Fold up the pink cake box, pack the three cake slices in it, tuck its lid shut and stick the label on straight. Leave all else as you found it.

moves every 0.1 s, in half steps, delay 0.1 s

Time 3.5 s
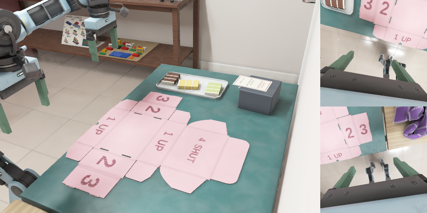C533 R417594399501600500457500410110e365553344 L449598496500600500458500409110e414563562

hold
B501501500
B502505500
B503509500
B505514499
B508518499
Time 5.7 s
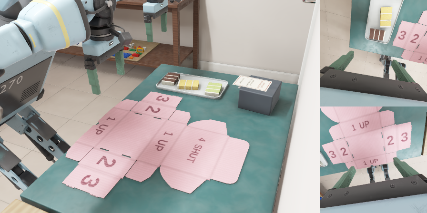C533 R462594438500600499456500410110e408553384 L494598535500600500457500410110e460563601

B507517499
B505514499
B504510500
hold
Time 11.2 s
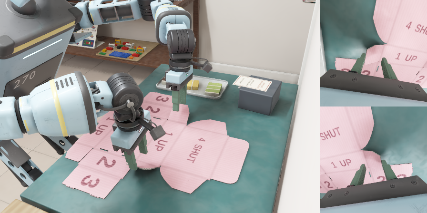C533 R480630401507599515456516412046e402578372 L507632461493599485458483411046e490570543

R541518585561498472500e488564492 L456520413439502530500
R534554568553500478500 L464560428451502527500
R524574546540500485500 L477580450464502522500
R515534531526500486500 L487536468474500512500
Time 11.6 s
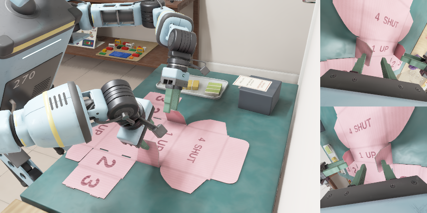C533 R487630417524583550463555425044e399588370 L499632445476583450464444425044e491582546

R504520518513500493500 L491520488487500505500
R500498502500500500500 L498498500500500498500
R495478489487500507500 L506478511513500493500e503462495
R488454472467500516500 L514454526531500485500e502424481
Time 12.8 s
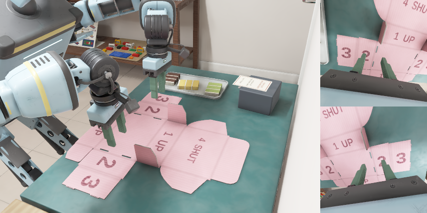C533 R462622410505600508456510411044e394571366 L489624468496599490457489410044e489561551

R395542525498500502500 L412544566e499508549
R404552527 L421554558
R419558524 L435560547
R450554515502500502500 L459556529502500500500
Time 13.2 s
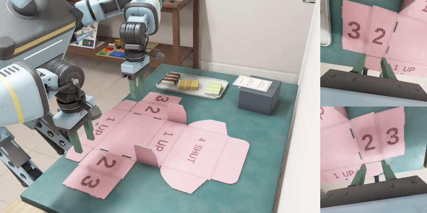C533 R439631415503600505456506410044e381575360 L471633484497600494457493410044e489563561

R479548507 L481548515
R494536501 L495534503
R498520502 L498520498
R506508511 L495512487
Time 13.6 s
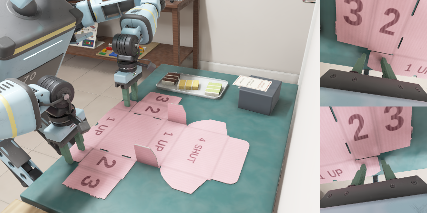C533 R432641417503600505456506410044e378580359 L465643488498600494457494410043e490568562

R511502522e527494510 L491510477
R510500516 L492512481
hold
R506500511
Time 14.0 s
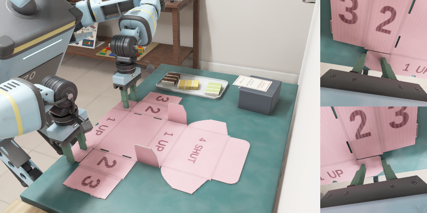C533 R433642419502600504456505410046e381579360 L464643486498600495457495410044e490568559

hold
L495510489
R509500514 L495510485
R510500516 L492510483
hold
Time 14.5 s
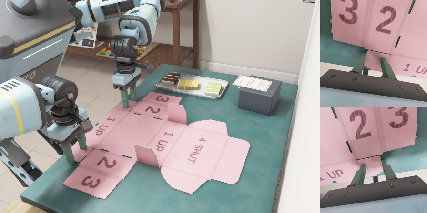C533 R433642419502600504456504410046e381579360 L464643486498600495457495410044e490568559

hold
hold
R510500516
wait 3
R506492509 L495504489
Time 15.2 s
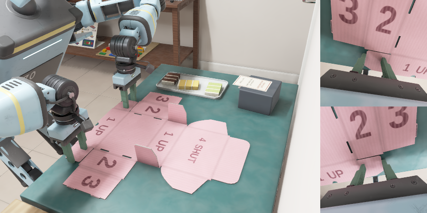C533 R433642419501600503456503410047e382579360 L464643486498600496457495410044e490568558

R504486501 L499496496
R502488489505498497500 L503494505
R497494478 L507498513498498500500
R496506480502498500500 L506508511
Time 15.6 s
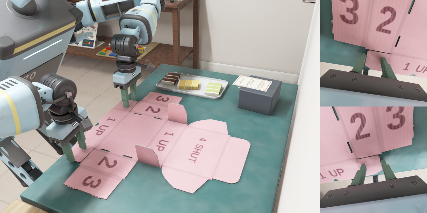C533 R433640417502600505457505410044e380579360 L465642487497600495457494410044e490567560

R498516492 L503516505
R500514500 L500512502
hold
hold
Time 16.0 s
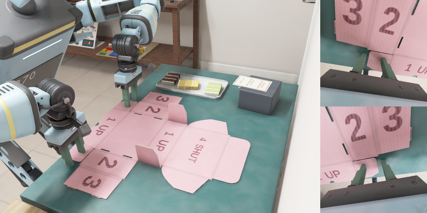C533 R433642415503600505458506410044e377580359 L465643488498600494458494410044e490568562

R507502513 L495512489e502500483
R511500524 L491510477e504496471
R510500518 L492510481
hold
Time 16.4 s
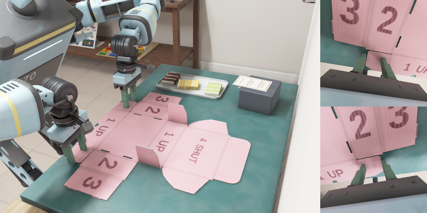C533 R434642418502600504457505410046e380580360 L464643485497600494458494410043e490567559

hold
R506500511 L496510491
R507500515e507494503 L495510489
hold
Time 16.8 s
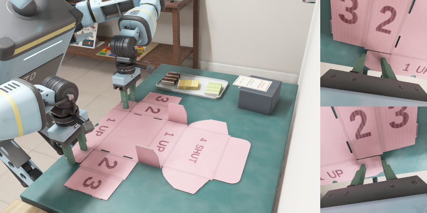C533 R434642418502600504457504410046e381580360 L464643485498600495458495409043e490567558

L495510489
R507500515505500497507
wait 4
R510500518 L493510485
R511500520 L492510481
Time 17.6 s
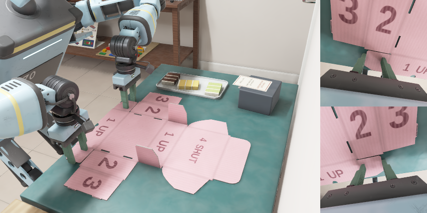C533 R434642418501600503457503410047e381579360 L464643485498600495458495409043e490567558

hold
R511502520
hold
hold
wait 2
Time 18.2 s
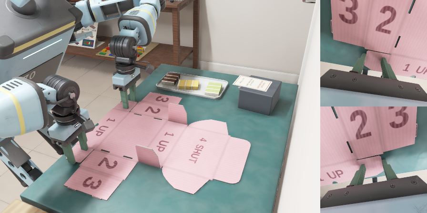C533 R434642418501600502457502410048e382579360 L464643485498600496458496409044e490567557

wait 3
R509492514 L493502487
R505486505507498496500 L497496495
R502486489 L503496505
R497496476503498497500 L507496513496498501500
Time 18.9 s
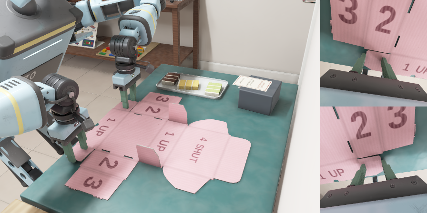C533 R434640418502600504458505409045e381579360 L464643485498600495458495409044e490567558

R495508479 L507506513
R498516492 L503516505
R502514498 L500514502
hold
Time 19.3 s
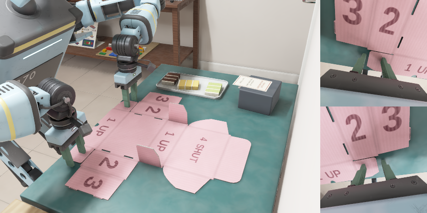C533 R433642414503600505458506409044e377580359 L465643487498600494459493409044e490567561

hold
R507500513 L495512489
R511500524 L491510477
R510500516 L492510481
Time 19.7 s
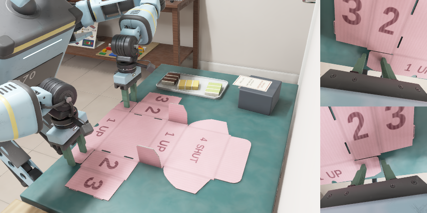C533 R434642416503600505458505409045e378580359 L465643486498600494459494409043e490567560

hold
R503500505
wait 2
R504500507504498499500 L496506491497500503500
R504502509 L495504489495500503500
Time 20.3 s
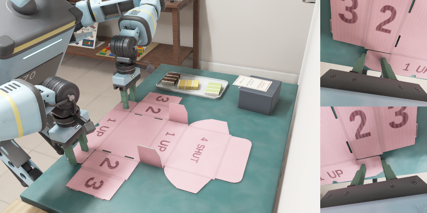C533 R435642417502600504458504409045e380580360 L464643485498600495459494409044e490567558

hold
R504502509503500497500
hold
hold
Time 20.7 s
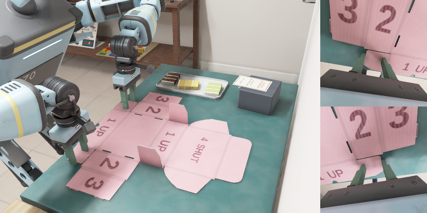C533 R435642417502600504458505409046e380580360 L464643485497600494459494409046e490568558

R504492509 L496494491498502500500
R505480511 L495482489
R508460517509500496500e500480502 L492460481491500504500
R512444528519500492500e489478496 L485444470481500508500
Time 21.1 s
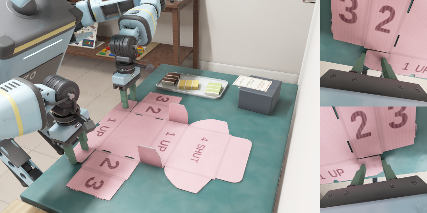C533 R435640417502600504458504409046e380579360 L464642485498600496459495409046e490567558

R523440548533500484500e483488496 L477442452466502514500
R531452565547500479500 L469452433453502521500
R536482580558498473500 L461482416441502527507
R539518582563498472500 L460518413437502530500
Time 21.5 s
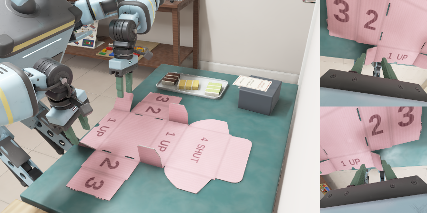C533 R437628423509598518459520411046e377575359 L462629479492598481460480411046e489564563

R532554569554500478500 L468558427447502528500e504586520
R525572548540500485500 L479580449462500521500e503584512
R515536531526500486500 L485538469472500510500e500552508
R503520516513500493500 L489520488
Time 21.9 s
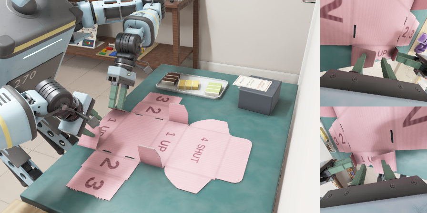C533 R445633439525579556467561428044e373588358 L455634462474579444468438428044e490579567

R497490497494500501500 L500490502503500497500
R493464479478500511500e519456502 L510464516523500491500
R485440460454500523500e543420507 L521440538547498479500
R479432443435500529500e561406517 L532428554565498471500
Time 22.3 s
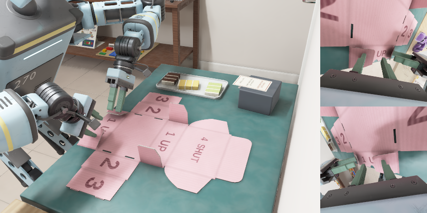C533 R445631439524581554467559426044e374587358 L454632463475580446467441427044e490577566

R485446432440500526500e549424520 L542442558560500474500
R495468431459500519500e526450515 L546464549541500483500
R499486457480500511500 L531486530521500491500
R499496486493500504500 L510496510507500496500
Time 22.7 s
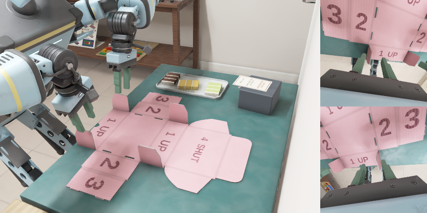C533 R442620425508598517459519411044e383571361 L463621474492598482460480411044e488559558

hold
hold
hold
R501502467497498503532 L525502521504500499532
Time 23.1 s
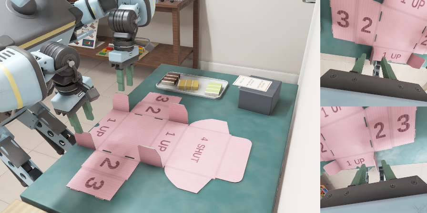C533 R442619423507599514459516410044e383570362 L464621475493599485459484410044e488558558

R505504429495498503500 L553506544507498496500
R512516399491498504500 L578518558509498496500
R520532385489498505500 L595534561511498495500
R529556391491500504500e484518493 L599558550509500496500e500528535
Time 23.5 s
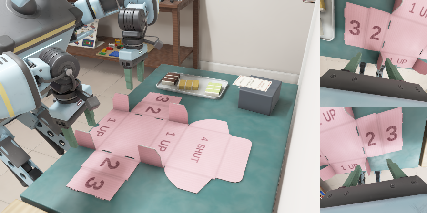C533 R443621410504599510460511409076e378572360 L475622483496599490460489409075e488560565

R535574408491500504500 L589574534507500496500
R528580441 L562576519505500497500
R516572472 L531568510
R506550489 L511548502
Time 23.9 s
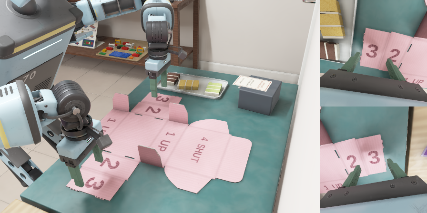C533 R449635390501600505460505409076e377577359 L493637491498600495460495409076e488568570

R502528500 L502526498
R507512513 L493510487
R511504524 L489504478
R509504521 L492504481
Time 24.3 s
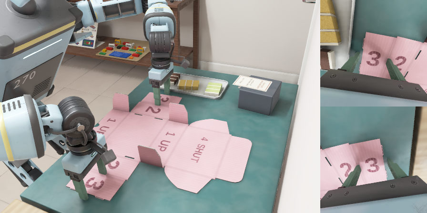C533 R450642390501600504460504409077e379580359 L494643491499600496460495409076e489571568

R505502513
L496504491e501494494
hold
hold
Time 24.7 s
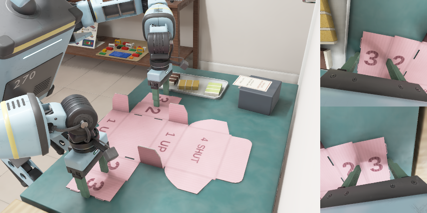C533 R451642391501600503459503409078e380580360 L493644489499600496460496408077e489570566

R506492509 L498494490
R508482507e500486500 L497482488
R508470508507498496500 L495470487493500504500
R507462515513500493500 L493462485487500505500
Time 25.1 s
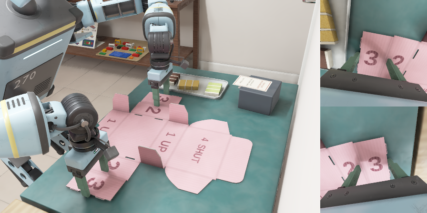C533 R451641390501600503459503409078e380579360 L494642489499600497460496408077e489569566

R509458521519500492500 L490458482481500508500
R510456525522498489500 L489456476475500510500
R513458530526500488500 L485458470474502512500
R516462535530500487500 L484462465472502512500
